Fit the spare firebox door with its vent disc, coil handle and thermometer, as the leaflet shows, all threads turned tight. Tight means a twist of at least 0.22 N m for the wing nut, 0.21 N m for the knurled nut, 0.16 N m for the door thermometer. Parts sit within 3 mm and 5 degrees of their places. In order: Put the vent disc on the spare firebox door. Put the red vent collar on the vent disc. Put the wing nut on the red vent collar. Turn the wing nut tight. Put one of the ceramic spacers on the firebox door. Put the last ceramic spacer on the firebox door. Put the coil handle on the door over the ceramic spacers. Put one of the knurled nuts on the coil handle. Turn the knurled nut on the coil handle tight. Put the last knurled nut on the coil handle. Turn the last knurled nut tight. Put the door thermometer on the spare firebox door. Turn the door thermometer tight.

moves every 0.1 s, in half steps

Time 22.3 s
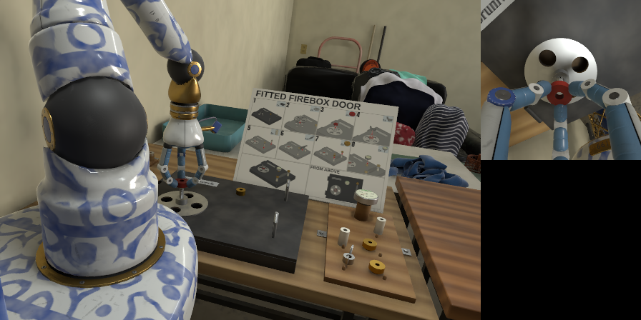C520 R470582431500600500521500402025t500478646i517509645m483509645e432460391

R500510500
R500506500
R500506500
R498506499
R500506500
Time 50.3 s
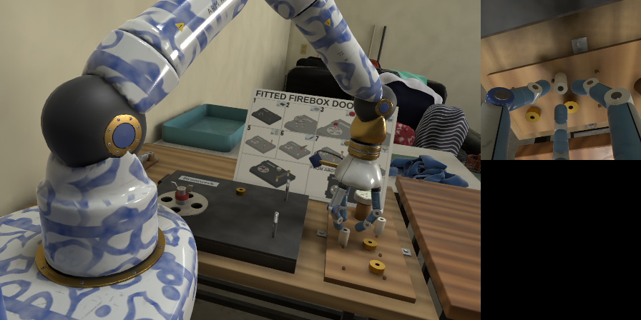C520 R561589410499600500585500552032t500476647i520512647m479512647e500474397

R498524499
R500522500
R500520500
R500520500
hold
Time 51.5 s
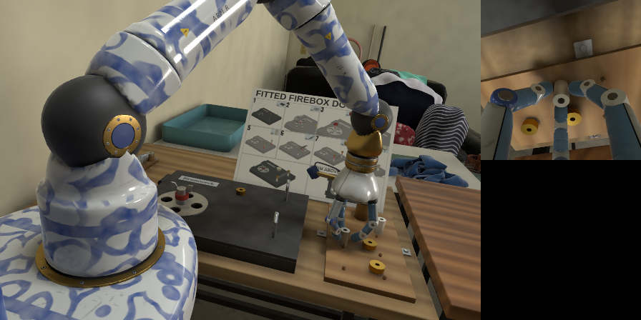C520 R561596410499600500585500552024t500481647i517509647m482510647e503477399

Rt500505500i495497500m504497500
Rt500505500i495497500m504497500
Rt500503500i499499499m505498500
Rt500503498i495498497m503498498
Rt500507496i490495494m508496495
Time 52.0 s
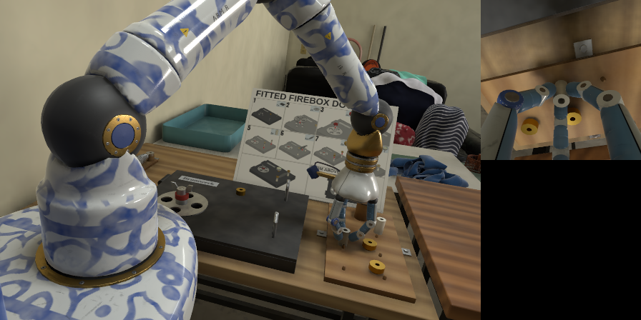C520 R561595410499600500585500552016t500485647i514508647m486508647e503477399

Rt500508496i488493494m510494494
R500494500
R501472498
R500446500i490494495
R498424499
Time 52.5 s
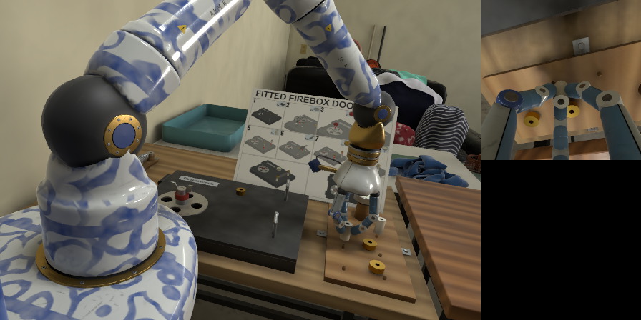C520 R561590410500600500585500552014t500485646i513507647m486508646e501474397

R494412498500498500500
R478412495498488499500t500509496i488493493m512494494
R455422492498474499500t500510495i486492492m513493493
R419446486499454502500
R388470480499438502500t500510495m513493493
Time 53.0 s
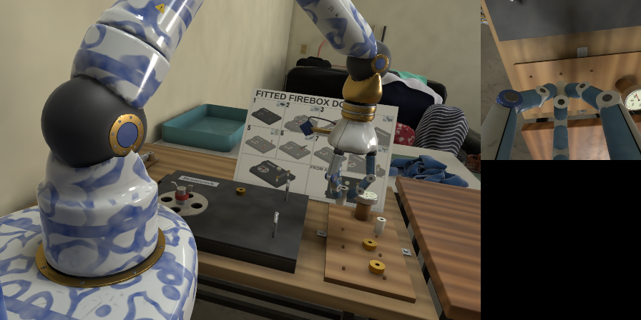C520 R555570409501600500578499563014t500486646i513507646m486508646e488460388

R378492477499438502500
R388504477499448502500
R413514484499466502500
R440516488
R468512495
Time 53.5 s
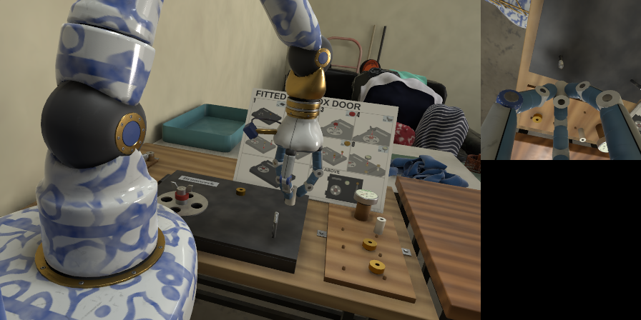C520 R526570403501600500544499590014t500486646i513507646m486508646e475450375

R486504499
R496502499
hold
hold
hold
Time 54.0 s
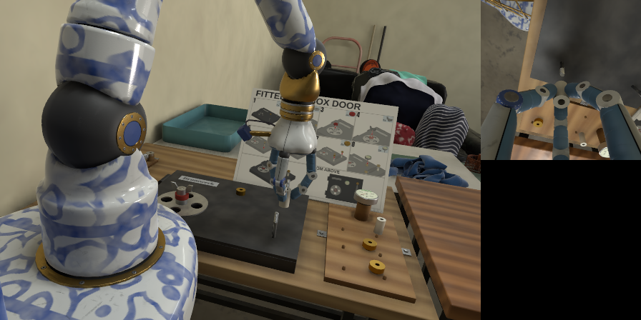C520 R525571403500600500544500590014t500486646i513507646m486508646e475450375

R489506501
R479514504
R483516502
R494514501
R500510500
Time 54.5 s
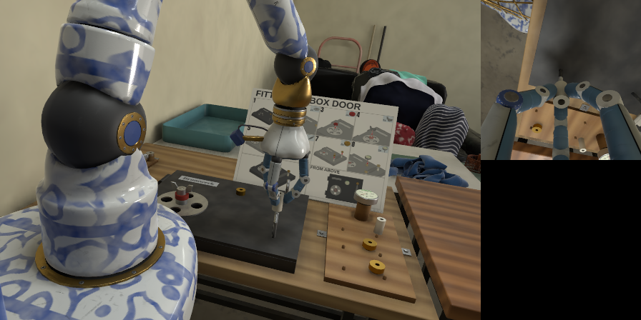C520 R522574403500600500544500590014t500486646i513507646m486508646e474450376

R500508500
R500506500e501504511
R500506500e500504510
R500506500
R500506500i485493492m513492492
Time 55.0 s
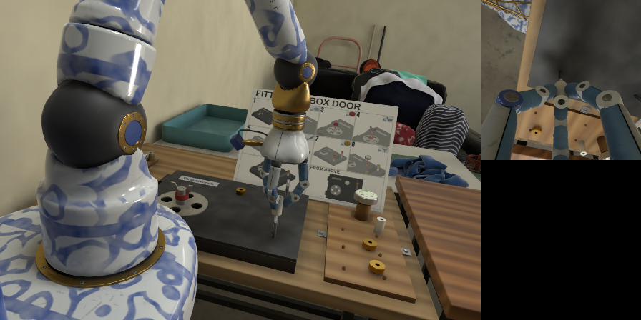C520 R522576403500600500544500590014t500486646i513507646m486508646e475451378

hold
hold
Rt500508496i488494493m511493494
Rt500507497i490495495m509495495
R500502500
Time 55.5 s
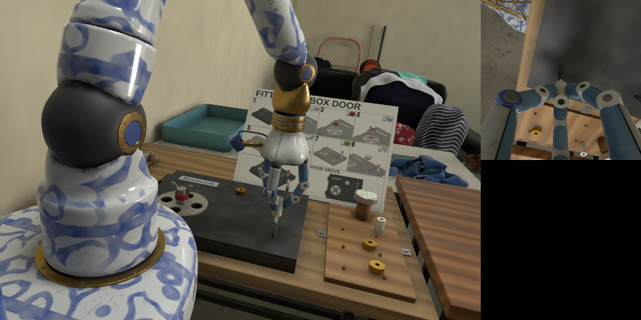C520 R522577403500600500544500590014t500485646i512507646m486508646e475451379

R500516500t500507497
R500530500
R501538498
R500540500
R500538500
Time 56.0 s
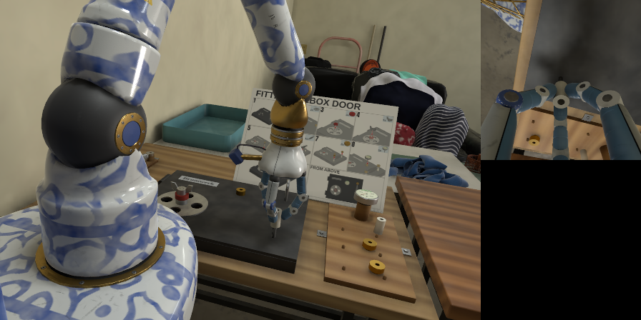C520 R522584403500600500544500590014t500485646i512507647m486508646e479454384

R500534500500498500500t500508496i489494494m511494494
R500524500t500507497i490495495m510495495
R500514500
hold
R500502500
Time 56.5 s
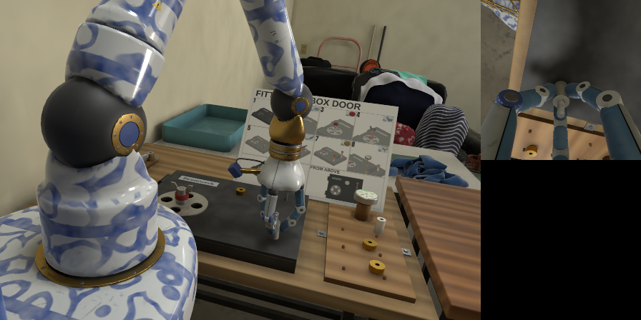C520 R522590403500600500544500590014t500485646i512507647m486508646e483457387

hold
hold
Rt500505498i492496497m507496497
R500498500t500502499i497499499m503499499
Rt500499500i501500500m499500500
Rt500499500i501501500m499501500
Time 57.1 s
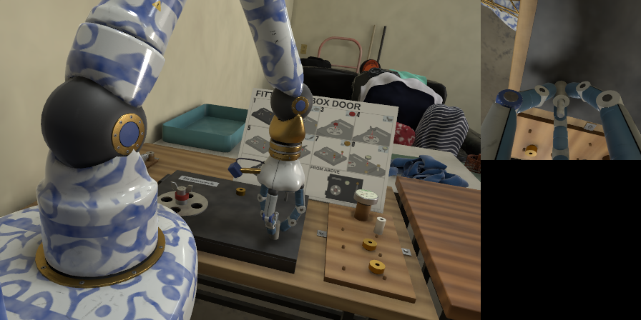C520 R522590403500600500544500590016t500484647i513508647m485508646e483457387

Rt500498500i501501500m499501500
Rt500498500i502501500m498501500
Rt500494500i506503500m495503500
Ri505503499
Rm498502500
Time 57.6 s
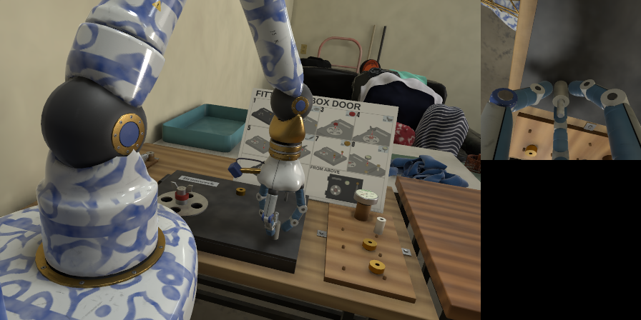C520 R522590403500600500544500590027t500479647i518510647m480511646e483457387

Ri502501500
hold
R500498500
R500494500
R500476500
R500454500
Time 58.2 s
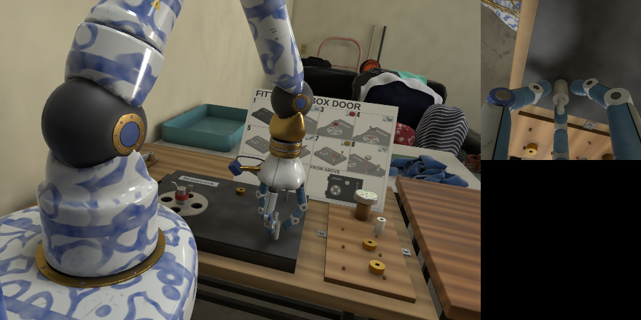C520 R522589403500600500543500590030t500477647i520511647m480512646e482456385

R507436501500498500500
R521430506500494500500
R556454519499484502500
R595480532499472502500
R617498539500466500500
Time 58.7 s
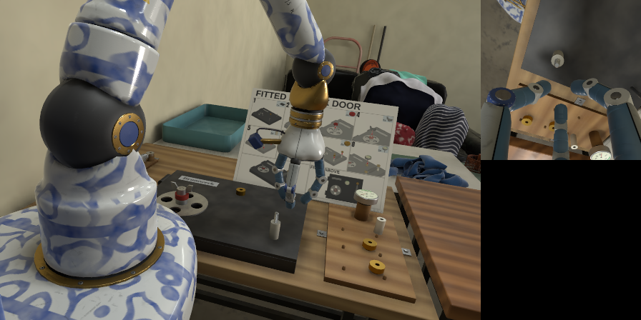C520 R533575407499600500533500594030t500477647i520511647m480512646e481454382

R621500540501464498500
R621500540501462498500
R623500542500462497500
R623502542500464497500e574566529
R620504539501466498500e575574524
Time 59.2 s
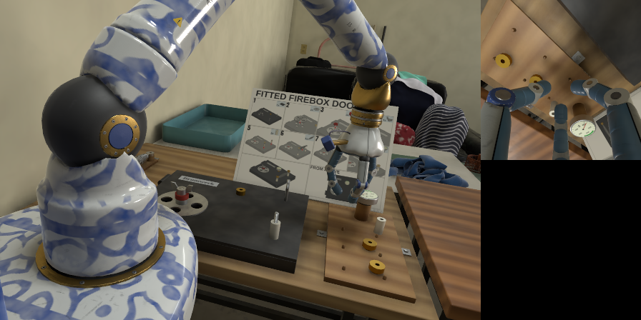C520 R565575418499600499500501600030t500477647i520511647m480512646e501469391

R605510535501472498500
R587518529501480498500
R564524523502488497500
R543526516
R522516507
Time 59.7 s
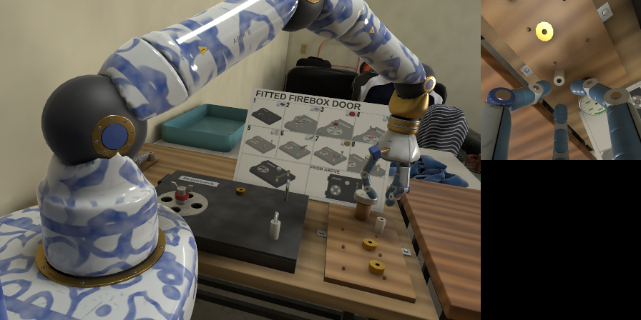C520 R585579425499600499484501599030t500477647i520511647m480512646e516487394

R510508503
hold
hold
hold
R498506499
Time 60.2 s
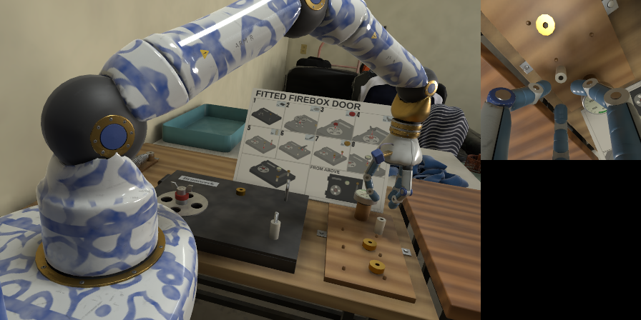C520 R586581425500600500484500599030t500477647i520511647m480512646e517488394

R498516499
R500526500500502500500
R500530500
R500532500500500500500
R500534500
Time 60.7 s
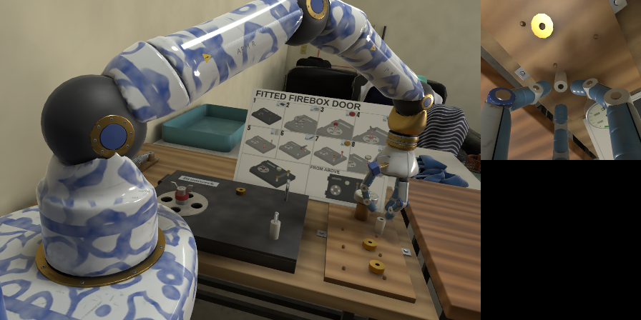C520 R586588425500600500485500599030t500477647i520511647m480512646e518491395

R500532500
R500532500
R500528500
R500522500
R498512499
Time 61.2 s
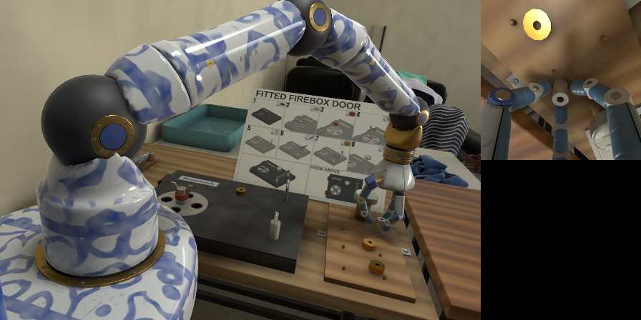C520 R586595425500600500485500599030t500477647i520511647m480512646e520495396

hold
hold
Rt500503500i497499500m502499500
Rt500505500i495497500m504498500
Rt500505500m504498500
Rt500505500i495497500m504498500
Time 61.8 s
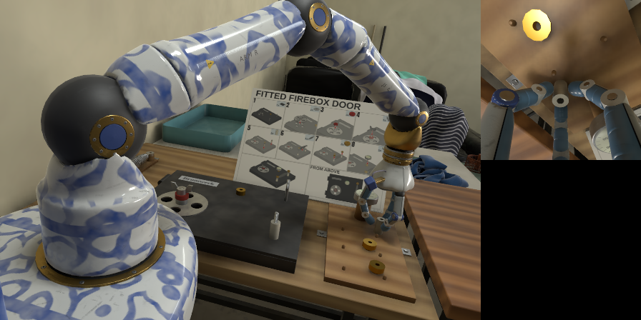C520 R586595425500600500485500599024t500481647i517510647m482510646e520495396

Rt500505500i495497500m504497500
Rt500505500i495497500m504497500
Rt500501499i498499499m501499499
Rt500505497i493496496m506497497
Rt500509495i488493493m511494494
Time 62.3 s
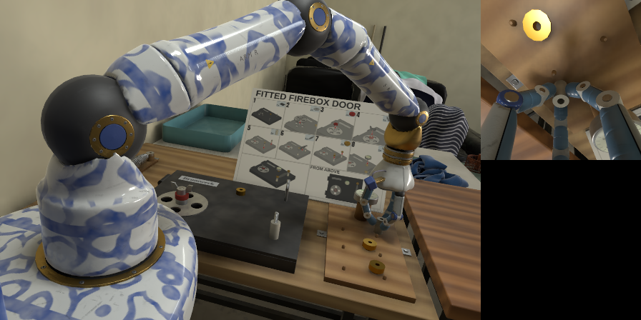C520 R586595425500600500485500599016t500485647i513507647m485509647e520495396

Rt500511494i486492491m514492492
R500496500t500510495i487493492
R500476500
R500452500
R500430500
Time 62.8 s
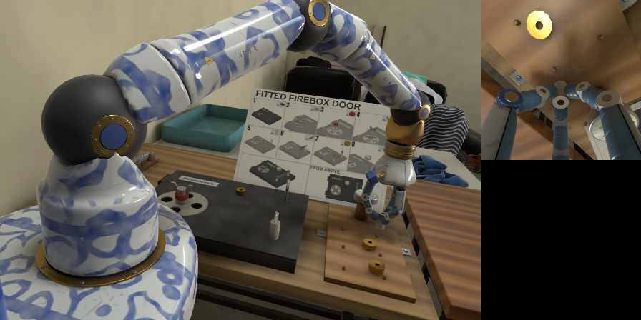C520 R586591425500600500485500599013t500486646i512506646m486508646e519492395

R500416500
R490414503500498500500
R478420508499492502500
R449438523499482502500
R419460538499472502500e441444509
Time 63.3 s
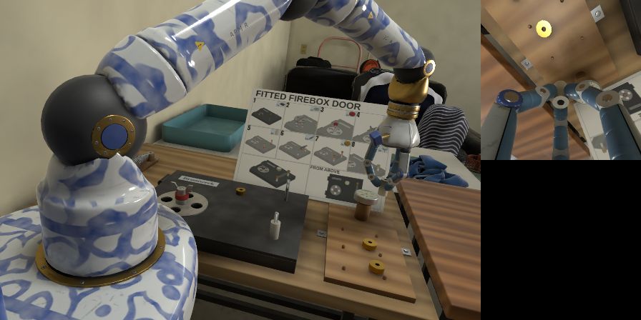C520 R581570427500600500479500598013t500486646i512506646m486508646e512481393

R393480548500464500500e430444514
R382494552500460500500
R379500552499458502500
R382500552499460502500
R392504549499466502500
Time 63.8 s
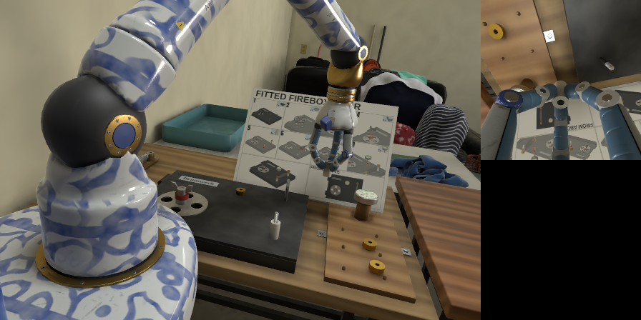C520 R551568440501600500446500584013t500486646i512506646m486508646e494467395

R406508540499474502500
R432512530500486503500
R453514521
R476510511
R489504504
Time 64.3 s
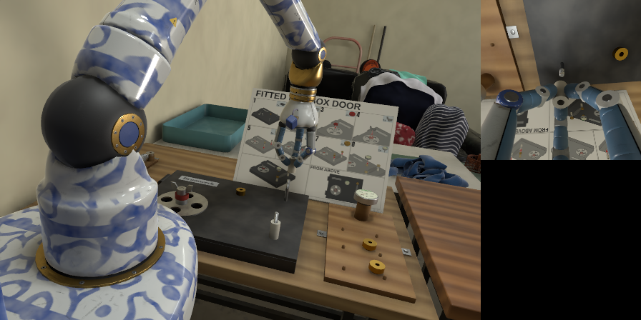C520 R535571448500600500436500577013t500486646i512506646m486508646e487465397

hold
hold
hold
R499508492i487495493m514492492
R495514483
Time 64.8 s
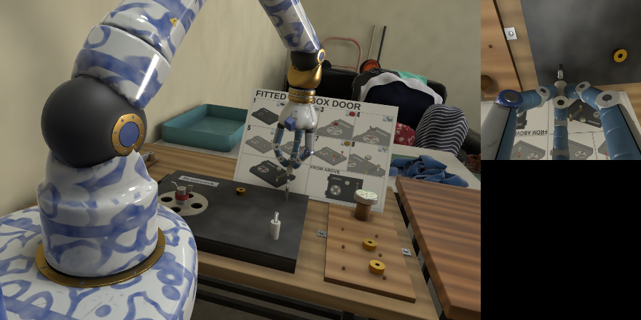C520 R534572447500600500436500577013t500486646i512507646m486508646e487465396

R496516486
R499512494
R501510498
R500508500
R500508500
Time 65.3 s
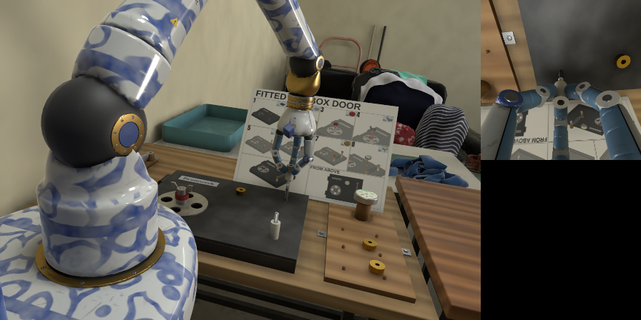C520 R533575445500600500436500577013t500486646i512507646m486508646e488465397

R500506500
R500506500
R500504500
hold
R500500500
R500500500
hold
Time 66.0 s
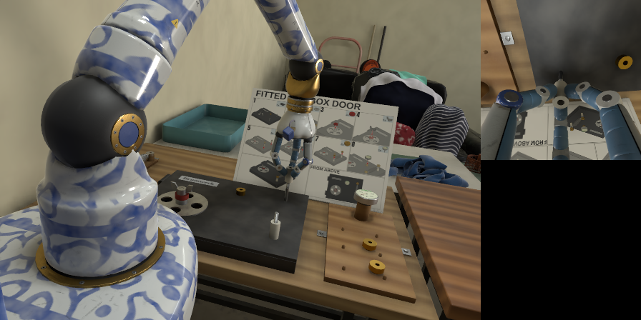C520 R533577445500600500436500577013t500486646i512507646m486508646e488466397

R500502500
R500514500
R501530498
R501538498
R498540499
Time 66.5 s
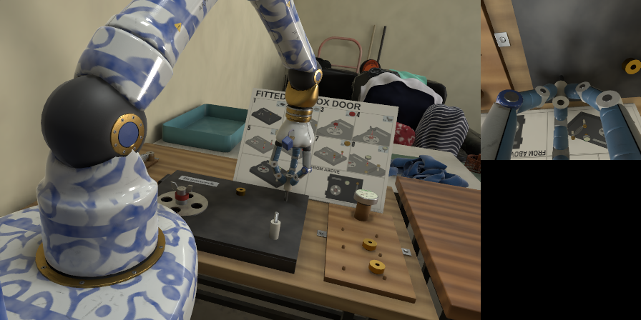C520 R534583445500600500436500577013t500486646i512507646m486508646e490468399

R498538499
R500536497
R501524498
R500514500
Rt499507497i490495495m512493493
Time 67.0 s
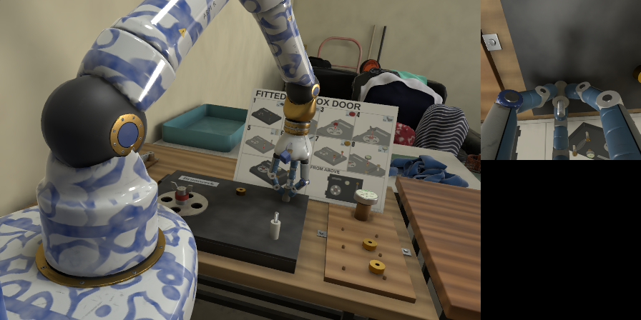C520 R533590445500600500436500577014t500486646i512507646m486508646e492472401

Rt499507497
Rt499507497m513493493
Rt499508497
Rt499506497i492496496m510495495
Rt500502499i497499499m503498499
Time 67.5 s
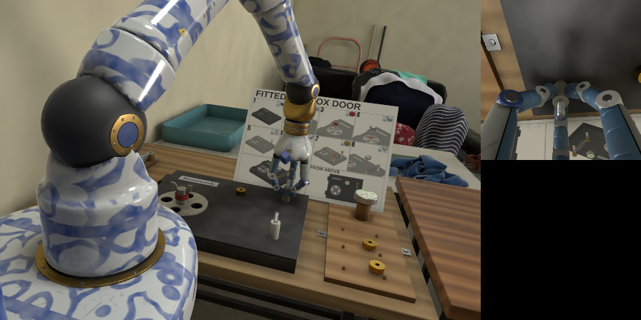C520 R533590445500600500436500577014t500486646i512507646m486508646e492472402

Rt500499500i500501500m499500500
Rt500499500i501501500m499500500
Rt500498500i501501500m499501500
Rt500498500i502501500m498501500
Rt500494500i506503500m495503500
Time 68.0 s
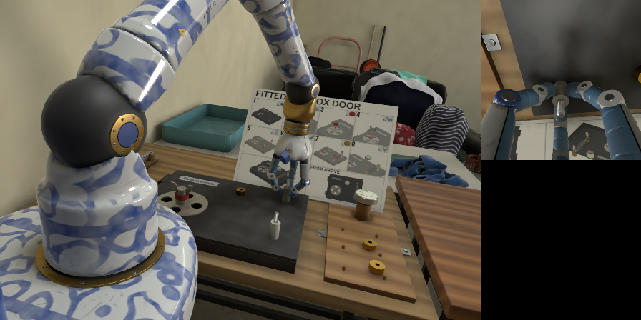C520 R533590445500600500436500577020t500483646i514508647m483510646e492472401

Rt500489500i511506500m490506500
Rt500484500i514508500m487508500
Rt500482500i516509500m485509500
Rt500488500m490506500
Rm495503500
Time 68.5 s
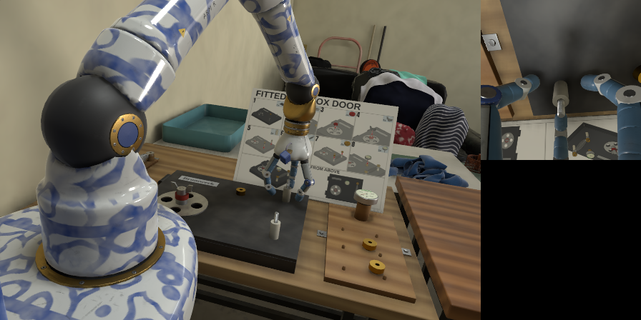C520 R533590445500600500436500577062t500461647i533519647m466520647e492472401

hold
Ri501501500
hold
R500498500
R500492500
R500472500
R497448500
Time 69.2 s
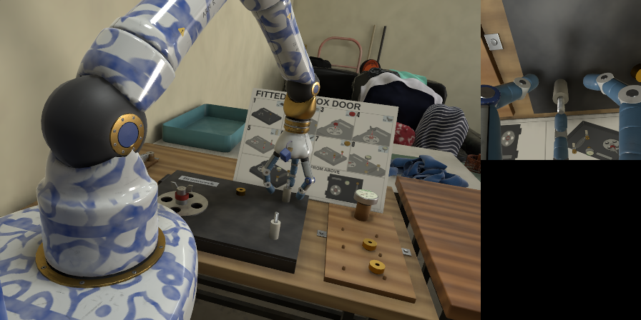C520 R534587445500600500436500577064t500460647i534520647m466520647e491470401

R483434505500496500500
R463436511500494500500
R425460527498488499500e448472494
R391484541498480499500e441482507
R373498547499478502500e441488509
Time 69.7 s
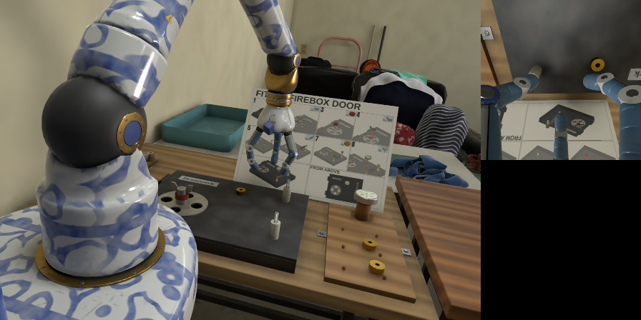C520 R519575450501600500429501571064t500460647i534520647m466520647e480463397

R369500546499478502500
R367500548500478500500
R367500548500476500500
R369500546500476503500
R371500546500478503500
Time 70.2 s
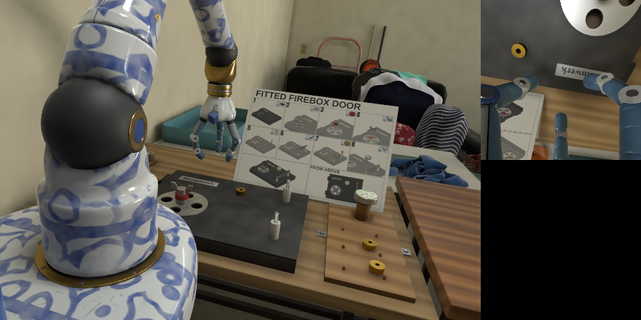C520 R484575462501600500416501555064t500460647i534520647m466520647e466462400

R369500546502478501500
R367500548500478500500
R369500546500478500500
R370500547500478503500
R374504546502478501500e446532529
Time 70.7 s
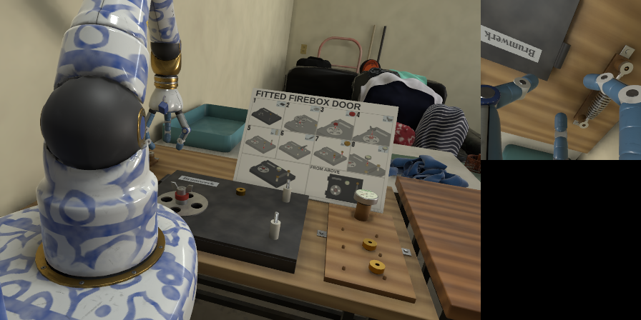C520 R452575473501600500408501539064t500460647i534520647m466520647e453467407

R378512544502480501500e444538532
R397530536502484501500
R425546527
R452550518502496501500
R470544512
